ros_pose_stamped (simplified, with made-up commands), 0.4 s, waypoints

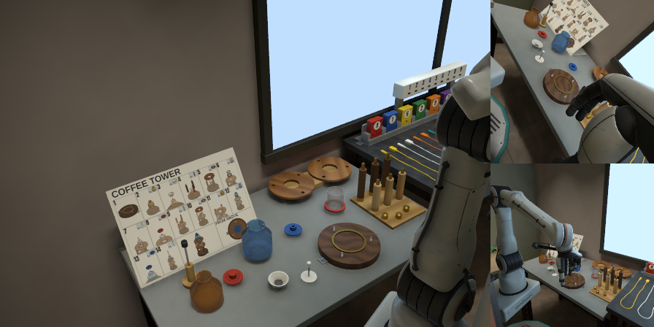R 97 -347 224, -1 -1 -100, 97 23 -1, 78, tips 21 16 177, 34 113 178, 9 117 178, -14 57 94, -30 55 85. Base. Camera -84 663 935, 59 -62 -52, -75 -66 -7
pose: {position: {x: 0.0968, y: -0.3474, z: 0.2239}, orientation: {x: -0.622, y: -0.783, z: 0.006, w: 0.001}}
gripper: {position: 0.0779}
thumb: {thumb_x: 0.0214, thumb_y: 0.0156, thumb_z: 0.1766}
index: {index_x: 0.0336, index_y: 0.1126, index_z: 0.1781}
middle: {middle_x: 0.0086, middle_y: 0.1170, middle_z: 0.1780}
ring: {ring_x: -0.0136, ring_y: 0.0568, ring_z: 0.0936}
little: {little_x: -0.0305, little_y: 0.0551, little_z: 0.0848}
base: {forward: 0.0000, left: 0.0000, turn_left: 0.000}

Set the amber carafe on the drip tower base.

pose: {position: {x: 0.1832, y: -0.2574, z: 0.2179}, orientation: {x: -0.489, y: -0.873, z: -0.002, w: 0.002}}
gripper: {position: 0.0625}
thumb: {thumb_x: 0.0214, thumb_y: 0.0250, thumb_z: 0.1766}
index: {index_x: 0.0336, index_y: 0.1076, index_z: 0.1781}
middle: {middle_x: 0.0086, middle_y: 0.1081, middle_z: 0.1780}
ring: {ring_x: -0.0137, ring_y: 0.0568, ring_z: 0.0936}
little: {little_x: -0.0303, little_y: 0.0552, little_z: 0.0847}
base: {forward: -0.0001, left: 0.0000, turn_left: 0.000}
